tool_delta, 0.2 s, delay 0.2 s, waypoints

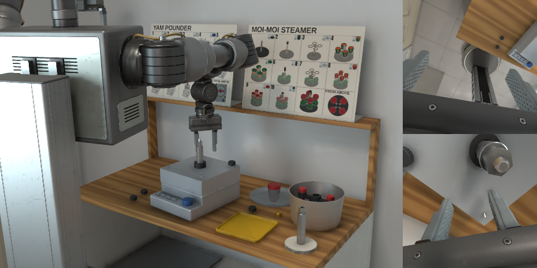R 2 528 1681, 0 100 0, -98 0 -19, 50. L -413 113 1836, 0 100 0, 92 0 -39, 110. Camera 703, -1 27 96, 100 3 0

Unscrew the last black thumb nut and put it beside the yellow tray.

R563432494500500565500 L499500500
